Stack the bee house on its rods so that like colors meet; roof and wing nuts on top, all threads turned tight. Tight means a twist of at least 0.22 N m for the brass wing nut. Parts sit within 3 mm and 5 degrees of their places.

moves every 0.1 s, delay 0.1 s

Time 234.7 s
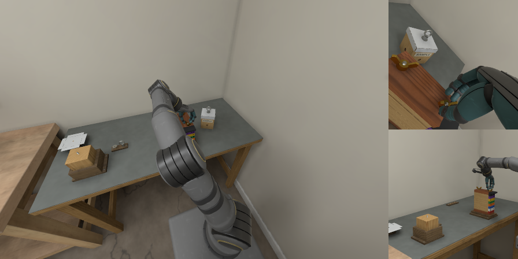C543 R488600378500600500591500541018t513524604i520556605m505554605e493555289

R500495498500436500500e573469474
R500499498500431500500
R499500498500429500500
R500501498500429500500e572494493
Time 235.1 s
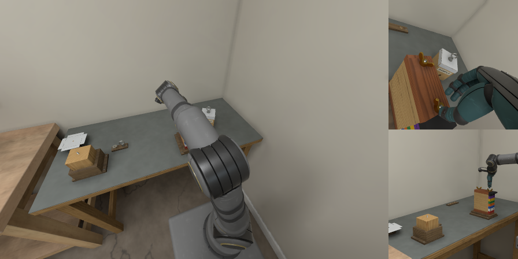C543 R488598377500600500538500593020t513523604i520556605m505555605e516546282

R500500498500429500500
R502499499501430500500
R502498499501430500500
R503499500501429501500e567524540
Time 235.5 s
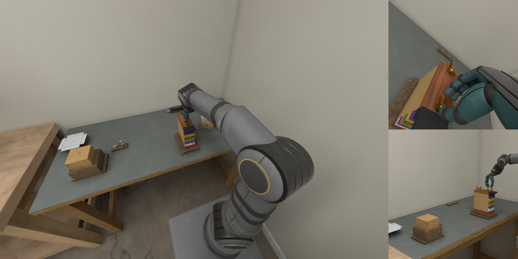C543 R488598376500600499473501596020t513523604i520556605m505555605e535547283

R503501500500429500500
R503503501500428500500
R502504501500428500500
R502503501500428500500
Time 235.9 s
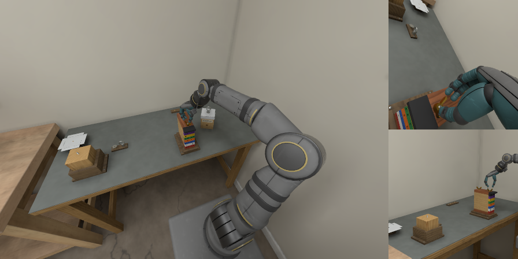C543 R488598376500600500414500551020t513523604i520556605m505555605e553559301

R502503502500429500500
R502504502500433500500
R501512501500453500500
R500518500499480500500
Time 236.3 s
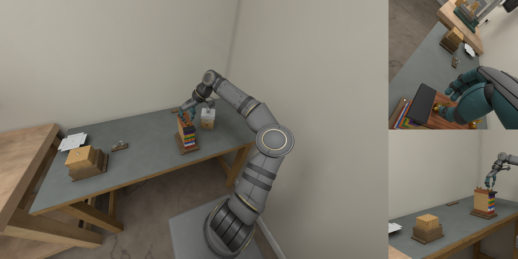C543 R489599376500600500402500479020t513523604i520556605m505555605e550573320

R500517499500517500500e516497487
R499510499500546500500e526478461
R498503499500565500500e522461441
R498500499500574500500
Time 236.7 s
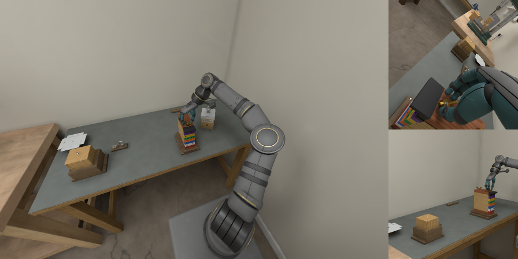C543 R489603376500600500400500493020t513523604i520556605m505556605e555569313

R498499500500577500500
R498499500500578501500
R498500501501578501500
R498503502500578501500
